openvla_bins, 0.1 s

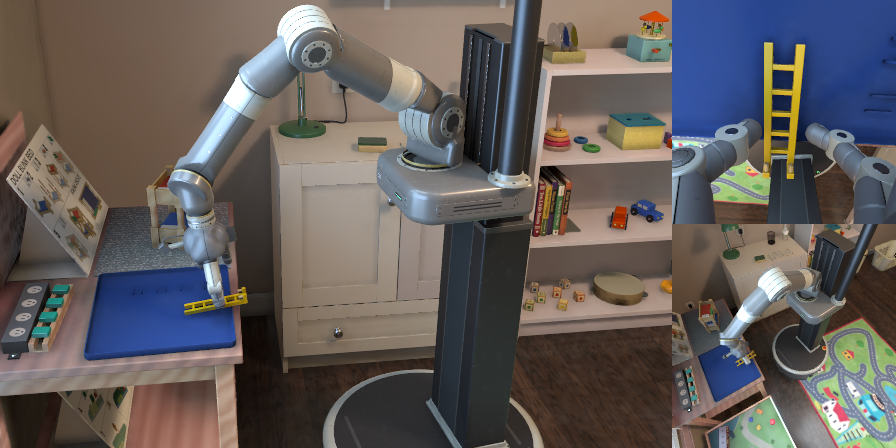R -266 154 1772, 13 89 44, -17 -42 89, 44, tips 0 -35 176, 30 124 158, 0 32 178, -30 124 157. Base. Camera 933, 1 -91 -42

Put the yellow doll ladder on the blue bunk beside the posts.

129 134 131 132 127 130 74 128 128 128 128 128 128 128 128 128 128 128 128 128 128 128
